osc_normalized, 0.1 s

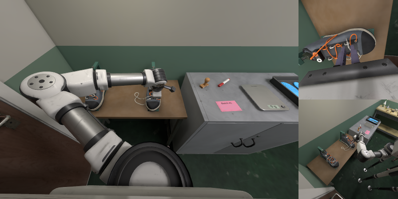R 692 -35 123, 43 0 -90, -90 -1 -43, 15. Base. Camera 246 1 602, 63 1 -77, 1 -100 0

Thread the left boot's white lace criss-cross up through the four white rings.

[0.006, -0.076, -0.005, 0.000, 0.000, 0.000, 0.73, 0.000, 0.000, 0.000]
